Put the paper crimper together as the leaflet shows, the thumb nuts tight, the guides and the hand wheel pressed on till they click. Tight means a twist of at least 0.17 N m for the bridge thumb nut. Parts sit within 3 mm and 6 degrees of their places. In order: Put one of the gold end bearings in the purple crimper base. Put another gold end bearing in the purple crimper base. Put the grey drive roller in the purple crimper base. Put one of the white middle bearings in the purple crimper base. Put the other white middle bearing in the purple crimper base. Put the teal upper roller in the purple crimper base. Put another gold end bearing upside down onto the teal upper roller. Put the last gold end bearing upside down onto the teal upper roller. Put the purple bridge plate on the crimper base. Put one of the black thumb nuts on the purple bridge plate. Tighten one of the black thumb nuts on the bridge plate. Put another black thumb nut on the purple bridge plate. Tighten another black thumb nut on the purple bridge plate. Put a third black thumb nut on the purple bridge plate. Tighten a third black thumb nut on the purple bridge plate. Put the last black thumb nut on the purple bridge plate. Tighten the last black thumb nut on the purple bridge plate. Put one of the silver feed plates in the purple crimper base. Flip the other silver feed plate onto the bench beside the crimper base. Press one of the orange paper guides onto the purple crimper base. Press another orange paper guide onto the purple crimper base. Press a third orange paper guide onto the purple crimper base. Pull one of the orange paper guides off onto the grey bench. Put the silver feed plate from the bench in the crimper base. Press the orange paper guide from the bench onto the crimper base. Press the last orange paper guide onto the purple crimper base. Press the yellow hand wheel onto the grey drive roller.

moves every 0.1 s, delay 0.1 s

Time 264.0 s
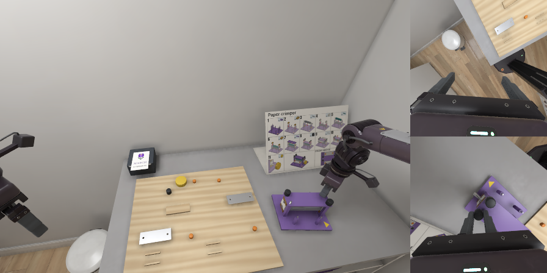C540 R612658357500600500428500430021e615556290 L403600302500600500589499455110e384513231

R498499497500504500500
R498499497500525500500
R498499497500547500500
R498499497500557500500
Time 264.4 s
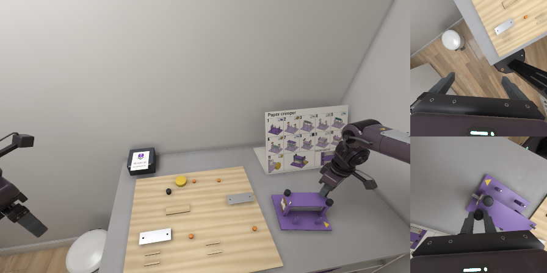C540 R612658357500600500413500450021e615556289 L403600302500600500589499455110e384513231

R498499497500559500500
R497499496500559500500
R497499496500560500500
R497499496500559501500e498499504 Le502499504
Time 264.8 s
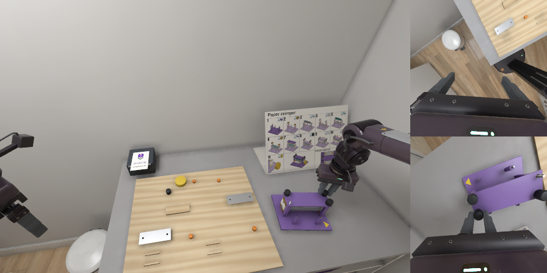C540 R612658357500600501407500536021e615557289 L403600302500600500589500455110e384513231

R496499497499559501500
R496499497499559501500
R495499497500559501500
R495499497500559501500
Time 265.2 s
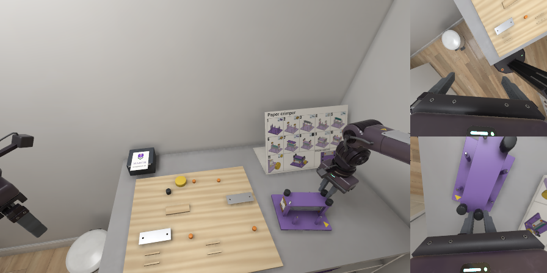C540 R613658357500600500469500595021e615557289 L403600302500600500589500455110e384512231

R495499498500559501500
R495499498500559501500
R495499499500559501500
R495499499501559501500
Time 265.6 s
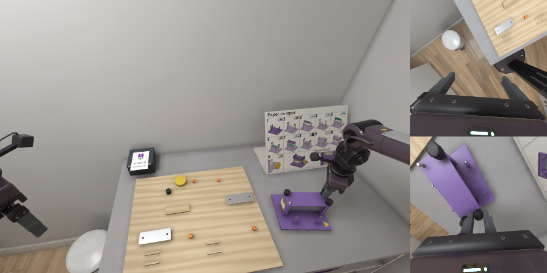C540 R613658356501600500554500584021e615558289 L403600302500600500589500455110e384512231

R496499500501559500500
R496499500500559501500e498500504
R496499500501560501500e499499503
R496499500501560500500e499501503
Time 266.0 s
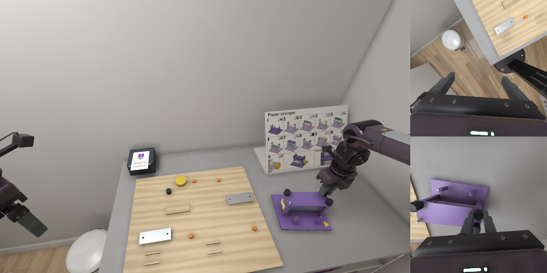C540 R613658356501600500599500511021e616558289 L403600302500600500589499455110e384512231

R497499501501559500500e498502502
R497499500501559500500
R498499500501555500500
R498499500500534500500
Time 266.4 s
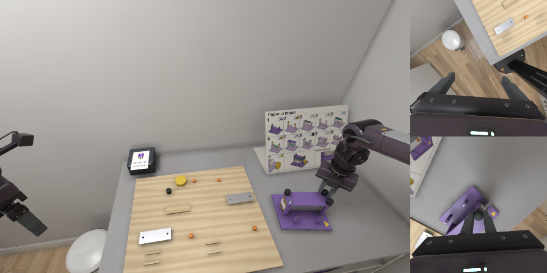C540 R612658356501600500571499430021e616558289 L403599302500600500589499455110e384512231

R498499500500513500500
hold
hold
R499499500501500500510
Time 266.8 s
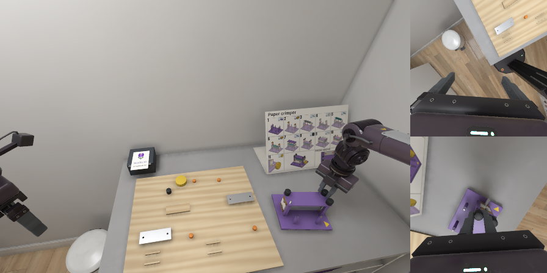C540 R612658357501600499555499417021e616559289 L403599302500600500589500455110e384512231

R499499500501500500507
hold
hold
R499499499
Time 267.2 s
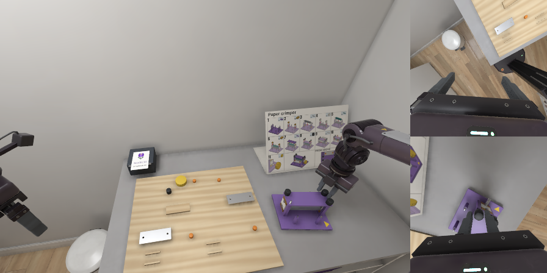C540 R612658357501600500556500417031e616559289 L403599302500600500589499455110e385512231

R499498498500500500500
R500498498500496500500
R500498498500475500500
R499499498500453500500
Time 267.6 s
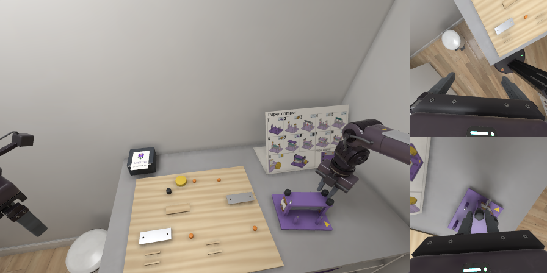C540 R612658357500600500562500421028e616558289 L403599302500600500589499455110e385512231

R499499499500444500500
R500499499500442500500e499497505
R499499499500441500500
R499498499500442500500
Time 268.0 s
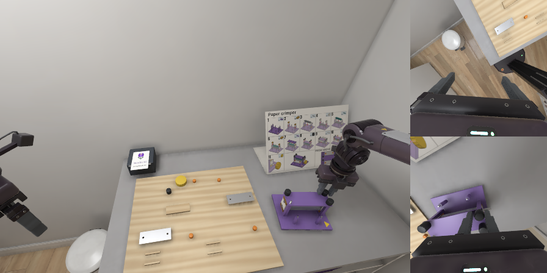C540 R612658357500600500600500494028e616558289 L403599302500600500589499455110e384512231

R499499497500442500500
R500499498500441500500
R500499499500441500500
R499499499500442500500
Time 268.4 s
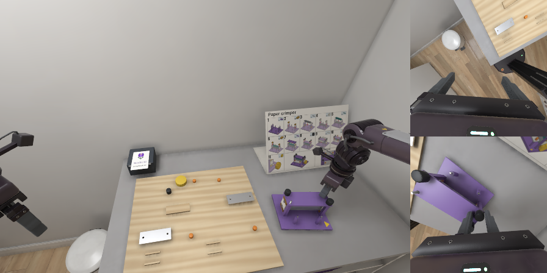C540 R612658357500600500567500574028e616558289 L403599302500600500589499455110e385512231

R499499498500442500500
R499499498501441500500
R499499499501442500500e499496503
R500499499500442500500
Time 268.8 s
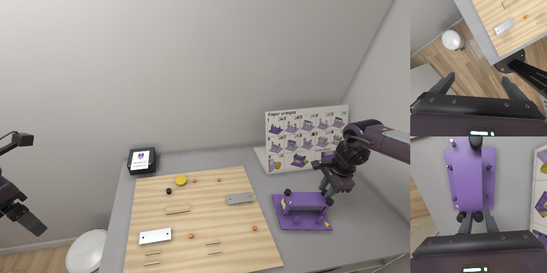C540 R612658356499600500485500599028e616558289 L403599302500600500589499455110e385512231

R499498499500441500500
R499499498500442500500
R499499499501442500500
R500499499501441500500
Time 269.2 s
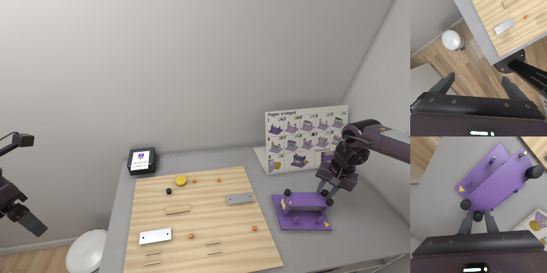C540 R612658357500600499414500551028e616557290 L403600302500600500589499455110e384512231

R500498498500441500500
R499498498500442500500
R499499499500442500500e498497504
R500499499500442500500
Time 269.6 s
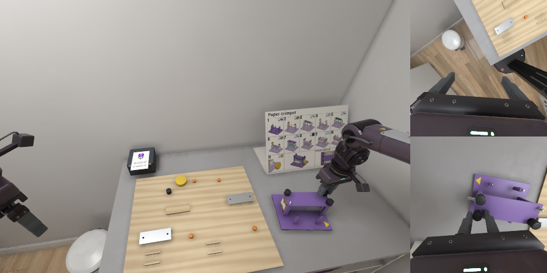C540 R612658356500600499406500465028e616557290 L403600302500600500589499455110e384512231

R499498499501441500500
R499499498500446500484
R500499498500467500500
R500499499500488500500
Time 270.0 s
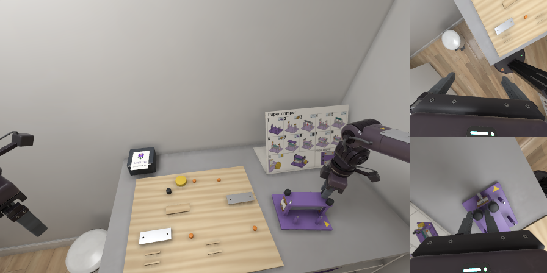C540 R612658357500600500461500408028e616556290 L403599302500600500589499455110e385512231

hold
hold
hold
R498499498500504500500
R498499498500525500500
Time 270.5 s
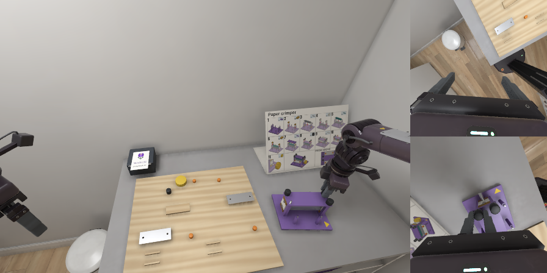C540 R612658357500600500465500406021e615556290 L403599302500600500589500455110e384512231

R498499498500547500500e499498503
R498499498500557500500
R498499497500559500500
R498499497500559500500
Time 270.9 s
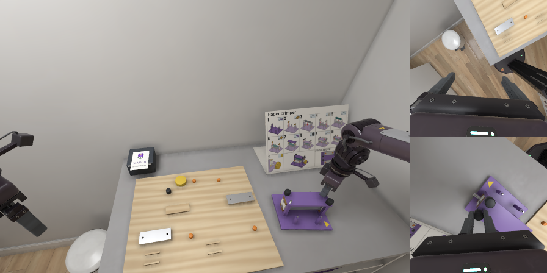C540 R612658357500600500419500441021e615555290 L403599302500600500589499455110e384512231

R498499497500559500500
R497499497500559500500
R497499497500559500500
R497499497500559500500
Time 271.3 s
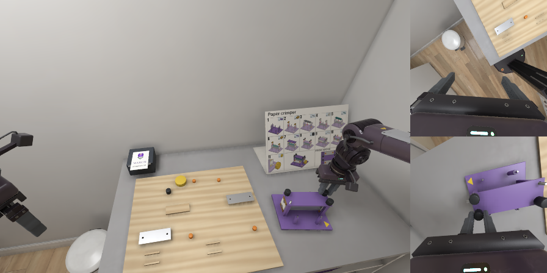C540 R612658357500600500403500525021e615556289 L403599302500600500589500455110e384512231

R496499497500559500500
R496499497500559501500e499499503
R496499498500559501500e498498504
R496499498500559501500
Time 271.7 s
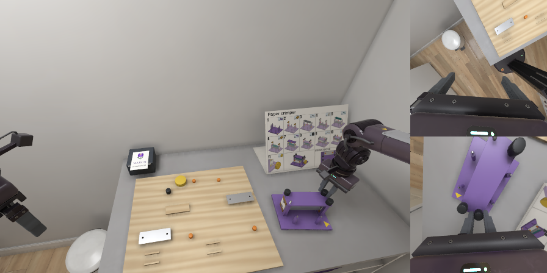C540 R613658357500600500459500591021e615557289 L403599302500600500589500455110e384512231

R496499498500559501500
R496499498500560501500
R496499499500560501500
R496499499500559501500
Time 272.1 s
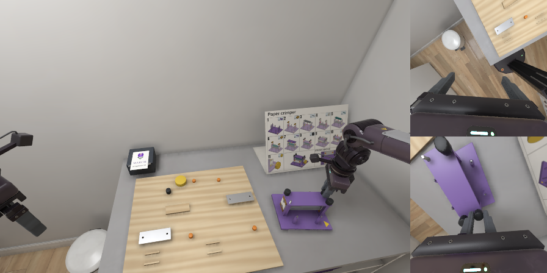C540 R613658357501600500545500590021e616557289 L403599302500600500589500455110e384512231

R496499499501560500500
R498499498500560500500
R498499496500560501500
R497499496500560501500
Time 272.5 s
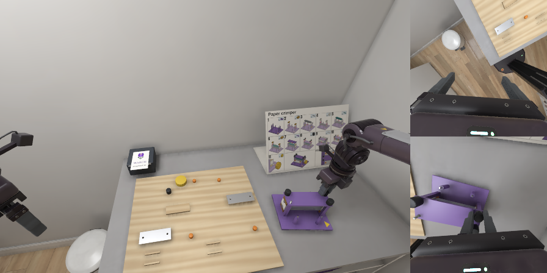C540 R612658357501600500598499522021e616558288 L403599302500600499589499455110e384512230

R497499496500558501500e498500503
R496499496500552501500e498498504
R496499496500543501500
R496499497500531501500
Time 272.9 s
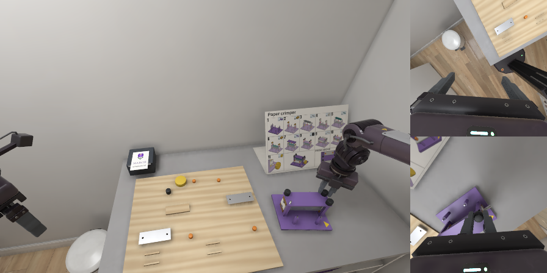C540 R613658357501600500582500442021e615558289 L403599302500600500589500455110e384512230

R496498498500520501500
R497498499500513500500
R497498499500509500500
hold
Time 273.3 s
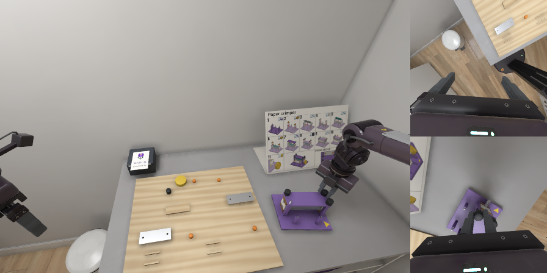C540 R612658356501600500558500418021e616558289 L403599302500600500589499455110e384512231

R498499499500502501500
hold
hold
R498499499500501500510
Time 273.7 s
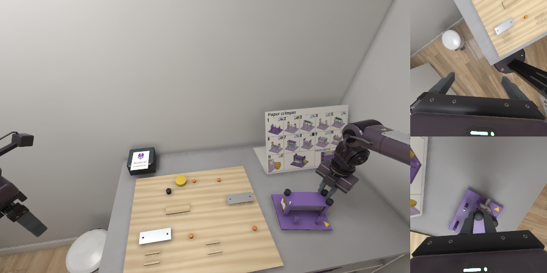C540 R612658357501600500555499416021e616558289 L403599302500600500589500455110e384512231

R498499499500501500507
hold
hold
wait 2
R500498499500496500500
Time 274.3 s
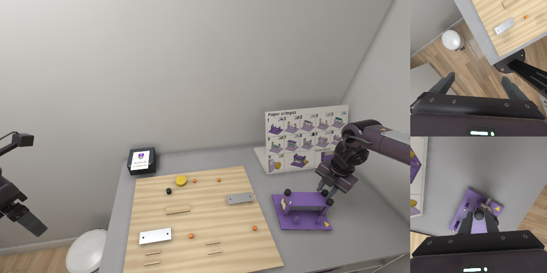C540 R612658357500600500554499416028e616558289 L403599302500600500589499455110e385512231

R500498499500475500500
R499499499500453500500
R499499498500444500500
R499499498500442500500
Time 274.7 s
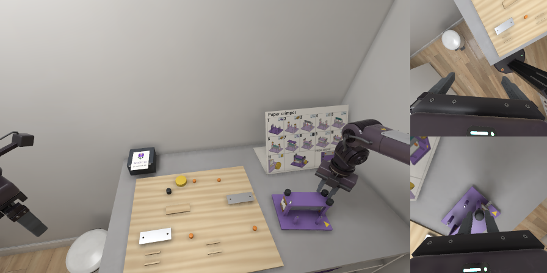C540 R612658357500600500581499441028e616558289 L403599302500600500589500455110e384512231

R500499499500441500500
R500499499500446500484
R499499499500466500500
hold
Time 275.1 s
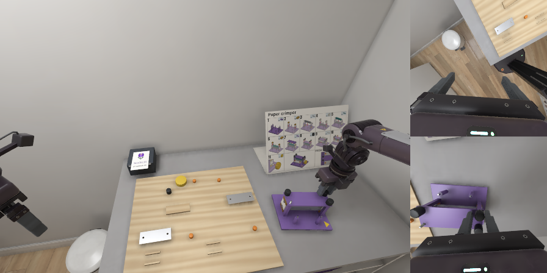C540 R612658357500600500597500523028e616558289 L403599302500600500589499455110e385512231

hold
R499498498
hold
R498498497500504501500
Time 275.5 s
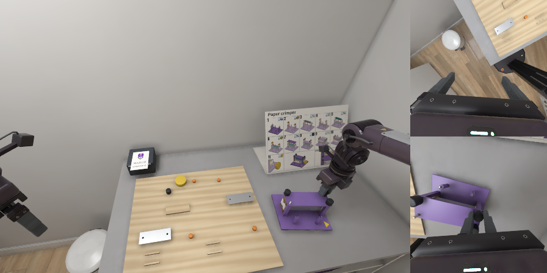C540 R612658357501600500594499533021e616558289 L403599302500600500589500455110e384512231

R498498497500524501500
R498498497500547500500e499498503
R497498497500558500500
R497498498500559500500
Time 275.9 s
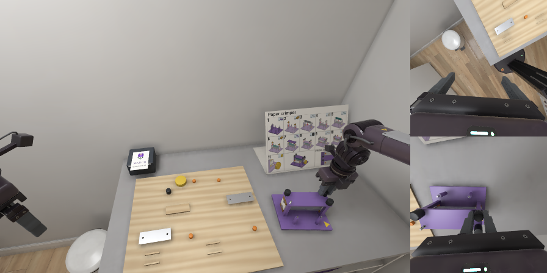C540 R613658356500600500600500499021e616558289 L403599302500600500589499455110e384512231

R497498498500552500500
R497498499500544500500
R498499500501532500500
R499499500501520500500
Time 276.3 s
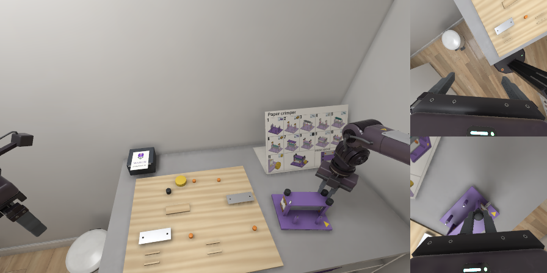C540 R612658356500600499571499430021e616558289 L403599302500600500589500455110e384512231

R499499500500513500500
R499499499500509500500
R498499499500506500500
hold
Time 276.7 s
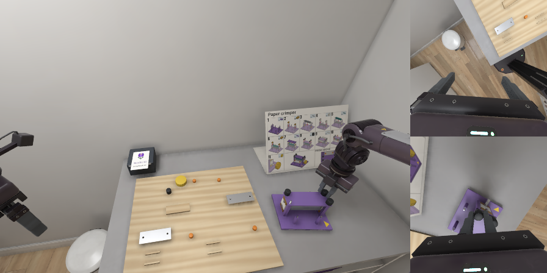C540 R612658357501600500555499417021e616558289 L403599302500600500589500455110e384512231

hold
R498499499500501500510
R498499499500500500507
hold
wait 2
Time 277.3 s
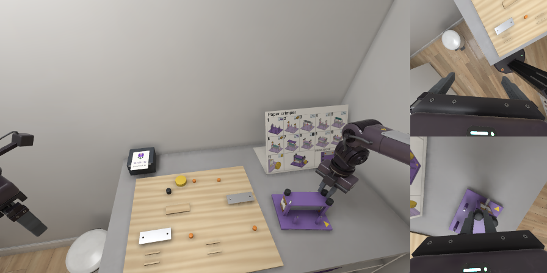C540 R612658357501600499553499415021e616559289 L403599302500600500589500455110e384512231

hold
R500497498
R501488498
R500479499
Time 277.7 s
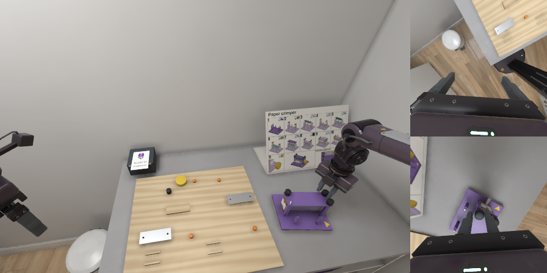C540 R612658356501600499553499415028e616558289 L403599302500600500589499455110e385512231

R499477499
R499479498
R499487498
hold
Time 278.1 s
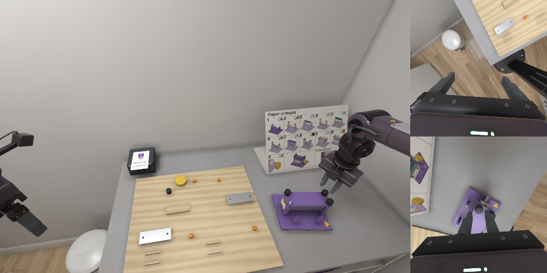C540 R612649357501600500553499416028e617557287 L403599302500600500589500455110e384512231

hold
R500499499
B500500501
B500500507
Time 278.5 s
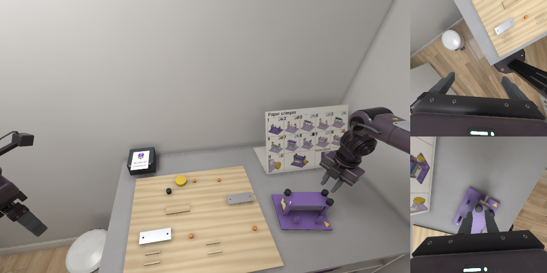C540 R612648357501600499553499415028e617557287 L403599302500600500589499455110e385512231

B499500520
B499500535
B499500548
B499501558
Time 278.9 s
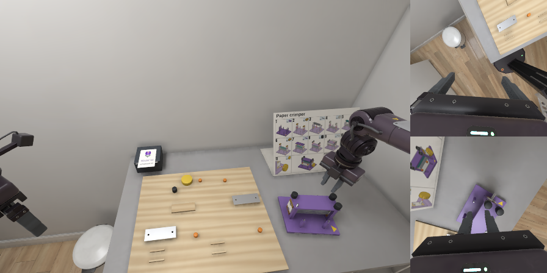C540 R612648357500600499553499415028e617557286 L403599302500600499589500455110e384512231

B498501565
B498500570
B498500572
B498500570
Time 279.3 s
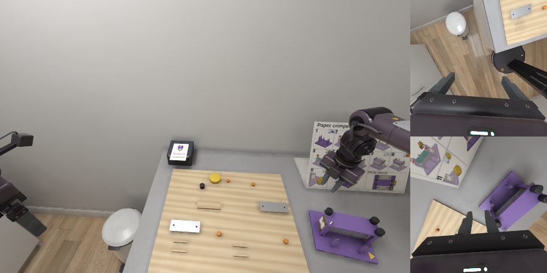C540 R612648357501600499553499415028e618557286 L403599302501600500589499455110e385512231

B498501565
B498501558
B498500548
B499500536
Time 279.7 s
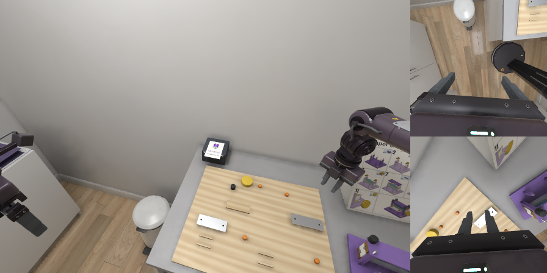C540 R612648357501600499553499415028e617557287 L403599302500600500589499455110e385512231

B500500522
B500500509
hold
hold
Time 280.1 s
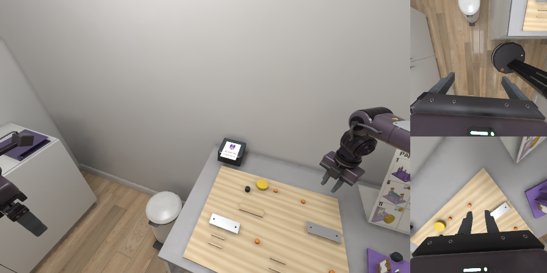C540 R613648357501600499553499415028e618557287 L403599302501600500589499455110e385512231

hold
hold
R498497498500499500500
R495493497500495500500
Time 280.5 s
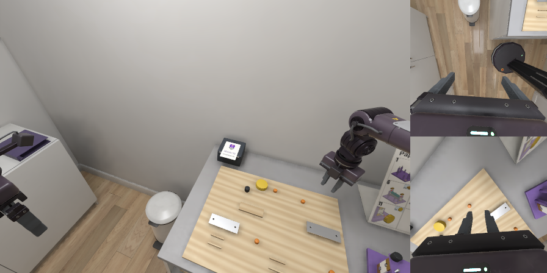C540 R612648357501600499553499415028e617557287 L403599302500600500589500455110e384512231

R489489495500489500500
R481491491500480500500
R475496488500472500503
R472499487500469500500
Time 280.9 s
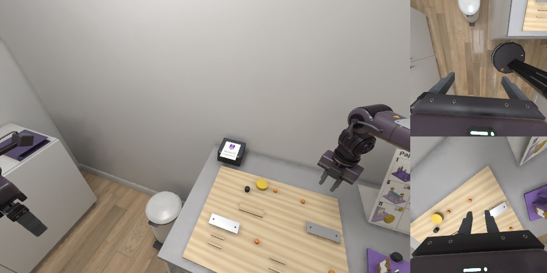C540 R608645355501600499567499426028e618556285 L403599302500600500589499455110e384512231

R472499487500468500500
R472500488500468500500
R472500489500469500500
R472501492500469500500
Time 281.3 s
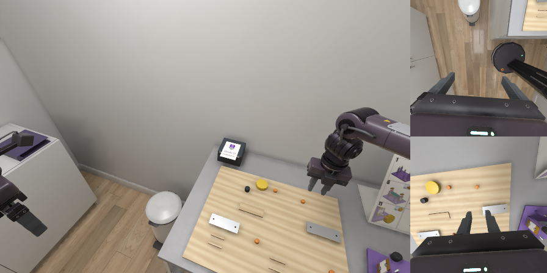C540 R596645350501600500594499466031e619556283 L403599302500600500589499455110e385512231

R471503496500468501500
R471505500500468501500
R472506502500469500500
R476506504500469500500
